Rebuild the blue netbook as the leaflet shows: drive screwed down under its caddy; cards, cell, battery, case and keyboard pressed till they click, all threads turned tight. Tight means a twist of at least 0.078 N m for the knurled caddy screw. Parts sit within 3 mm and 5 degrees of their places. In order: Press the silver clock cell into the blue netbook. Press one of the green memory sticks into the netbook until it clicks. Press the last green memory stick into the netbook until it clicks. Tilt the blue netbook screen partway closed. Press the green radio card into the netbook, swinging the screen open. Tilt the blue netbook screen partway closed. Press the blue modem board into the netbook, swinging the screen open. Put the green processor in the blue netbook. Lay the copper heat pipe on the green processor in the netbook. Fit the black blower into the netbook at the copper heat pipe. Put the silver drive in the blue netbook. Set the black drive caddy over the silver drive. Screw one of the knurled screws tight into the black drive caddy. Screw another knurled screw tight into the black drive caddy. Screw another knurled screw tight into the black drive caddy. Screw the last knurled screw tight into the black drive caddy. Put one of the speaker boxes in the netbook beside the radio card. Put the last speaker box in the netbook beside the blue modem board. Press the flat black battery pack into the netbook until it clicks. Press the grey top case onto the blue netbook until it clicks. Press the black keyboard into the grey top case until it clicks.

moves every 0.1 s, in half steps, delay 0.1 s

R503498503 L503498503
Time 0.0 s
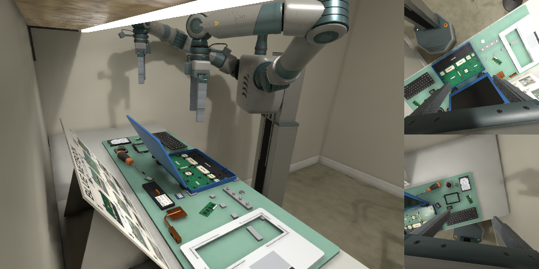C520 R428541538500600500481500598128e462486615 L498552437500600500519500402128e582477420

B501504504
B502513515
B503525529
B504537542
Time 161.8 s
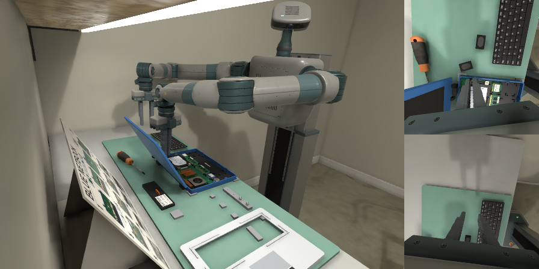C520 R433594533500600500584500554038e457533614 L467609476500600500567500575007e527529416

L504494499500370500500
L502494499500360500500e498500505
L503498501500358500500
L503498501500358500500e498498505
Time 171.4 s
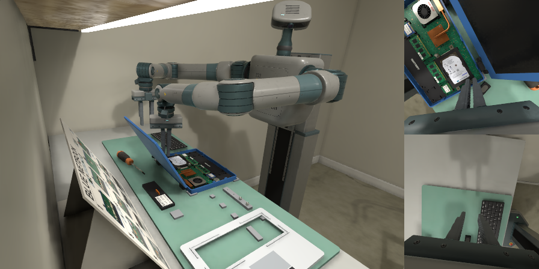C520 R433594533500600500584500554038e457532614 L467609476500600500401500487008e527530416

L502498499501642502500
L502498499501642502500e500496500
L502498499501642502500
L502498499501642502500
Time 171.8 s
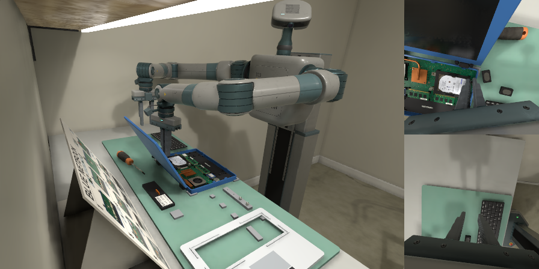C520 R433594533500600500584500554038e457532614 L467609476500600500425500566008e527530416

L502498499501642502500e499500503
L502498499501642502500
L502498499501642502500
L502498499498642501500e498500505
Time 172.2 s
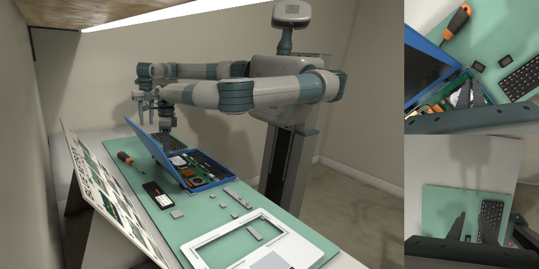C520 R433594533500600500584500554038e457532614 L467609476500600500501500600008e527529416

L502498499498612501500
L502498499500566500500
hold
hold
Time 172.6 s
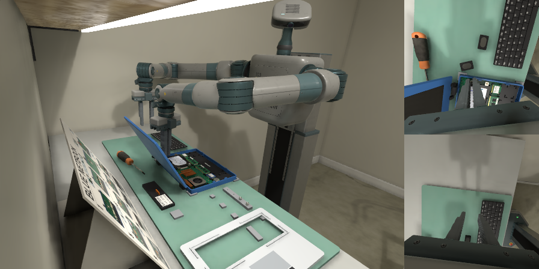C520 R433594533500600500584500554038e457532614 L467609476500600500564500577008e527529417

hold
L502496499501494502510
L502494499500454500505
L502492499500410500500e499498503
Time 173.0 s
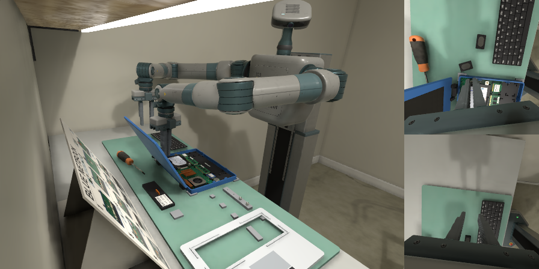C520 R433594533500600500584500554038e457532614 L467609476500600500566500575008e527529417

L502490499500376500500e496494506
L502490499498364501500e499494503
L502490499498360501500e499496503
L504496501500360500500e499502503
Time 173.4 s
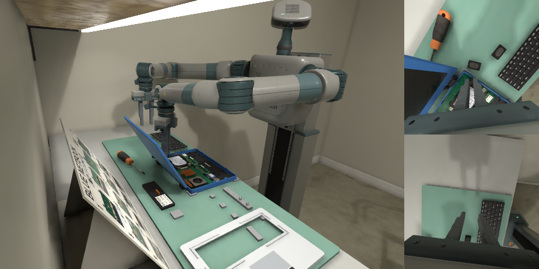C520 R433594533500600500584500554038e457532614 L467608476500600500509500600013e527529417

L504500499500360500500
L504500499500360500500
L504500499500360500500
L503498501500362500500e499500503
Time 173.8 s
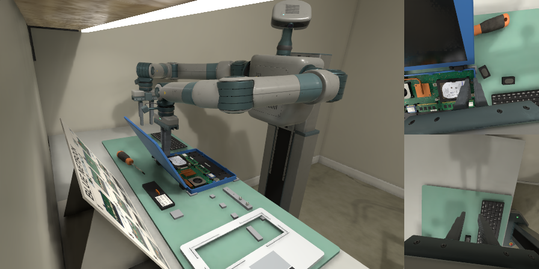C520 R433594533500600500584500554038e457532614 L467608476500600500432500573013e527529416

L503498501500362500500
L503496501500362500500
L504498499500360500500
L504498499500360500500e499502503
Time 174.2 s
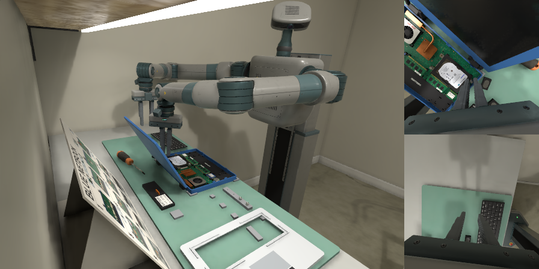C520 R433594533500600500584500554038e457533614 L467608476500600500400500499013e527529416

L504498499500360500500
L503498501500360500500
L503500501500360500500
L503498501500360500500e498506505
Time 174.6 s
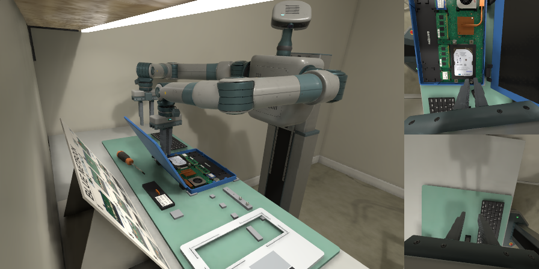C520 R433594533500600500584500554038e457532614 L467608476500600500434500425013e527529416

L502496499500360500500
L502496499500360500500
L504498499500362500500e499502503
L504498499500362500500
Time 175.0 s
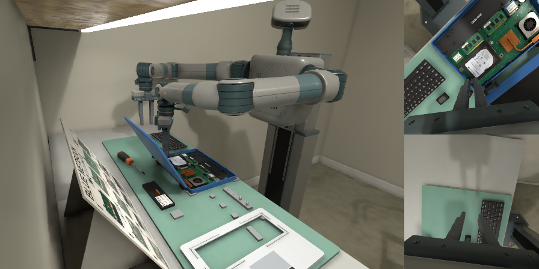C520 R433594533500600500584500554038e457532614 L467608476500600500512500401013e527530416

L502498499500360500500
L502500499501360502500
L502504499501360502500e499508503
L504506499501360502500
